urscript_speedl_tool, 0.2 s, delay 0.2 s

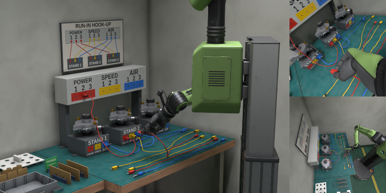R -6 590 1992, -78 60 -18, 13 44 89, 2, tips 16 35 124, 16 58 125, 7 45 63, -10 44 56. Base. Camera 733, 0 21 98, 100 1 0

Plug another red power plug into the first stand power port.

speedl(in_tool([0.000, 0.000, 0.000, 0.00, 0.00, 0.00]), a=5)
rq_move(254)
set_thumb([0.000, 0.000, 0.000])
set_index([0.000, 0.000, 0.000])
set_middle([0.000, 0.000, 0.000])
set_ring([0.000, 0.000, 0.000])
set_base([0.000, 0.000, 0.00])
